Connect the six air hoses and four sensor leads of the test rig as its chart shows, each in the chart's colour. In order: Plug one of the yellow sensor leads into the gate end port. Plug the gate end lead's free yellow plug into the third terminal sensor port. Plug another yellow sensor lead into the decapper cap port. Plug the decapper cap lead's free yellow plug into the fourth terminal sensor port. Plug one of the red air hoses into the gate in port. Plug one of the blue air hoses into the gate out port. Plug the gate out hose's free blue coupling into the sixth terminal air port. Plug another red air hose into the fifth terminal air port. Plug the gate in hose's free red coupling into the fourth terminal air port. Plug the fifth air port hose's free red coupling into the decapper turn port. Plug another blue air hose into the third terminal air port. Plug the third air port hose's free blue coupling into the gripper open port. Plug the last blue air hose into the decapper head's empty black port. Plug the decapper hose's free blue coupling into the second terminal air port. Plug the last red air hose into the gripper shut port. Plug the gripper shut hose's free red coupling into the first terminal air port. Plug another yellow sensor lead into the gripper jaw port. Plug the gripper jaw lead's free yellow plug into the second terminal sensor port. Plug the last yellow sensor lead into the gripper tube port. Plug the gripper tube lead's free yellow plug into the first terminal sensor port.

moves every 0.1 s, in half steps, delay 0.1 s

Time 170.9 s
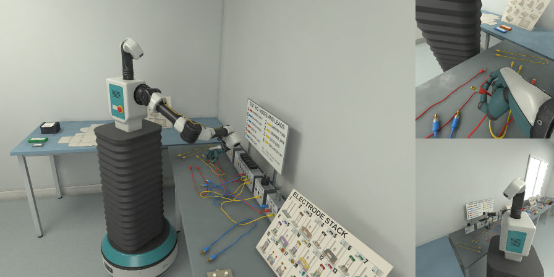C521 R508687630458585467448508585002t519534606i520557607m507545562r490543556l478542551e479619590

R538504503454564490500
R538504505449564484500t501510495i500490494
R538504505449562480500t502513493i501488492
R536506505449560476500t502515492i502486491
R536504503449560472500t502517491i503485490
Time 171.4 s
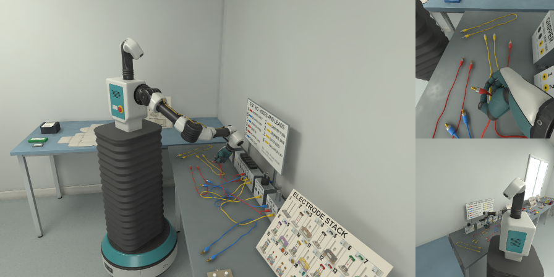C521 R518688630447575460499546589001t518535606i519557607m507545562r490543556l478542551e479618590

R536502501453558468500t502519489i504483488
R538500499455560464500t503521488i505481487
R538498497459560459500
R536496495462560455500
R534496493468558451500
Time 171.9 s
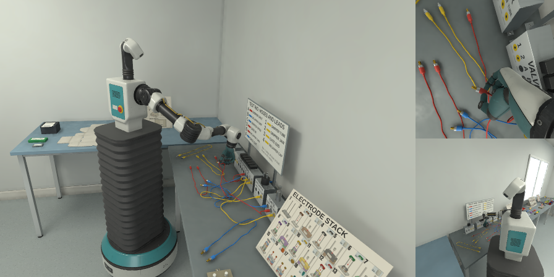C521 R527689630448575459553566553001t519535606i519557607m507545562r490543556l478542551e478619588

R532494491472558449500
R530494487478558445500
R528496487484558443500
R521496485490558440500
R517498485496558438500
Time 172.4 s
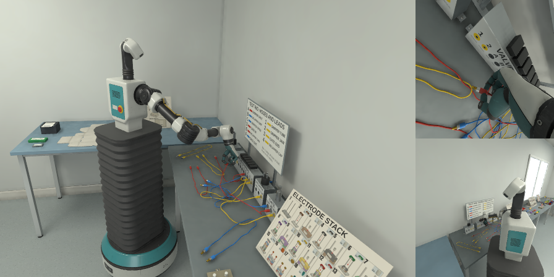C521 R536689627468588466594535501001t519535606i519557607m507545562r490543556l478542551e474621585

R511498482502556438500
R507502478508556438500
R501504472512556438500
R495508468514554439500
R493510466518554439500
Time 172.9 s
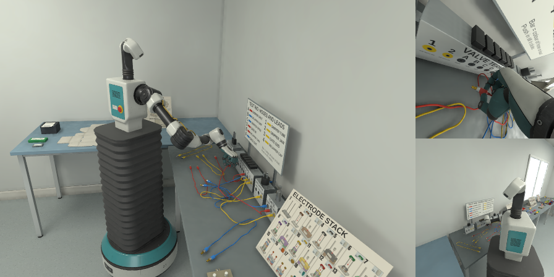C521 R539691621503598479589488457001t519535606i519557607m507545562r490543556l478542551e464629581

R491514464520554439500
R495514468522554441500
R501516472520554445500
R513514482516554453500t502518489i504482488r500500499
R522516489513552464500t502514492i503486491m500500499
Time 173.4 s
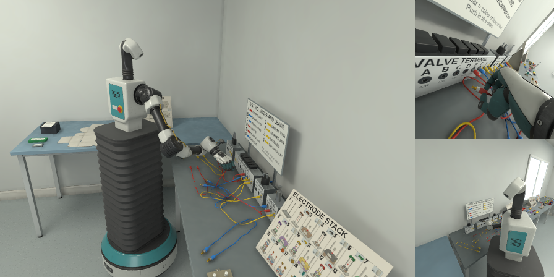C521 R540695614540590485549465420001t519535606i519557607m507545562r490543556l478542551e451644587

R528514501509540476500t501510495i502490494r500501498l500500499
R528512505505530486500t501508496i502491495r500501499
R522508505502520492500
R514504504502512496500m500500501r500500501l501500501
R504502504500506498500
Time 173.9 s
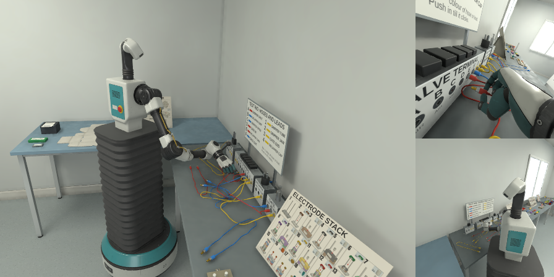C521 R546698614547586478524464410002t518534606i519557607m507545562r490544555l478542550e453653601

R502498502t500511495i501490495
hold
hold
hold
R498494506502514494500
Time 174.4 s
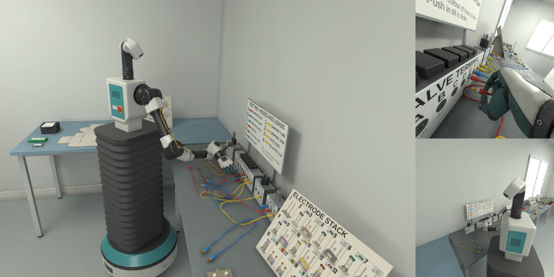C521 R547698614547585478523464410001t517535606i519557607m507545563r490544556l478542551e453653603

R500492512504526490500
R506492514504524490500
R514494511
R520496507
R522498505
